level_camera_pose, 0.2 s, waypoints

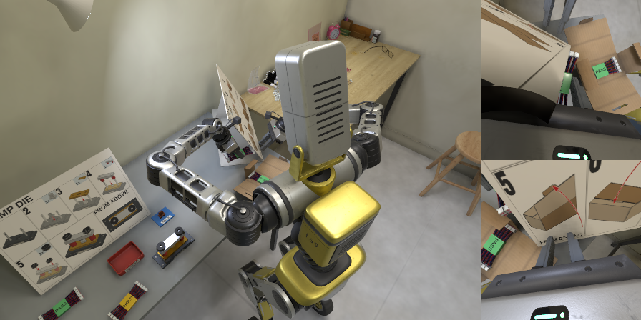R 86 943 956, -63 77 -11, -17 1 99, 26. L -18 894 867, 46 86 21, 42 0 -91, 39. Base. Camera 991, -1 74 68, 100 1 0
R522736489437577489483501599026 L496723467546586521542500409039 B500500500

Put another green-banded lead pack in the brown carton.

R519736488437577490484500599026 L495723466546586520540500408026
